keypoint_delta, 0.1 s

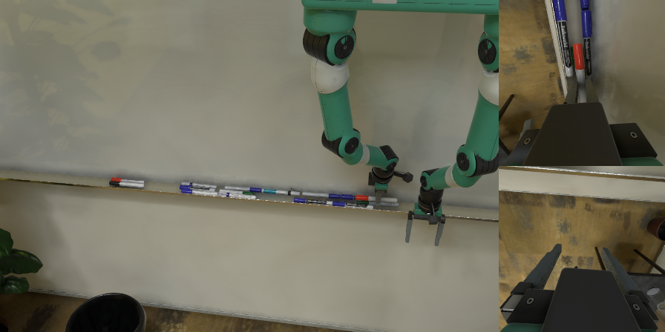R 519 1205 1321, 0 100 0, 98 0 -21, 80. L 400 1145 1477, 7 92 38, 16 -39 91, 14. Base. Camera 1910, -2 56 83, 100 4 0

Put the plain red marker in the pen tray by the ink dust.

R500500500 L500500500497506487502495513
